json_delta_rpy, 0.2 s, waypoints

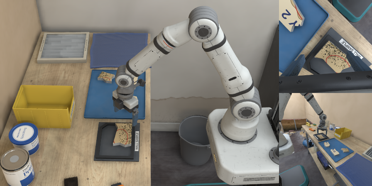R 533 -74 82, 1 0 -100, -66 75 0, 104. Base. Camera 539 1018 1237, -4 -73 -68, -100 5 1

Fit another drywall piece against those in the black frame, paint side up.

{"arm": {"position": {"x": -8.7, "y": -55.6, "z": -1.2}, "rotation": {"roll": 0.0, "pitch": 0.0, "yaw": -21.5}}, "base": {"forward": 0.1, "left": 0.0, "turn_left": 0.0}}
